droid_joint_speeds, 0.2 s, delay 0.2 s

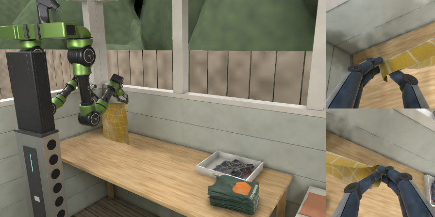R joints 1 -4 134 32 -101 69, 522 -180 1217, 71 -9 -70, 22 -92 34, 0, tips 0 -7 146, 12 2 147, -12 4 148. L joints 0 2 122 40 -102 55, 562 138 1185, 71 -12 -70, -46 -83 -32, 0, tips 0 8 146, 12 -3 147, -12 -4 148. Torso joints 837. Base. Camera -1069 -1408 1659, 84 48 -25, 49 -87 -2

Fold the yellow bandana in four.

[0.00, 0.00, 0.00, 0.00, 0.00, 0.00, 1.00, 0.000, 0.000, 0.000, 0.000, 0.000, 0.000, 0.000, 0.000, 0.000, -0.01, 0.01, 0.00, -0.02, -0.02, 0.01, 1.00, 0.000, 0.000, 0.000, 0.000, 0.000, 0.000, 0.000, 0.000, 0.000, 0.000, 0.000, 0.000, 0.00]
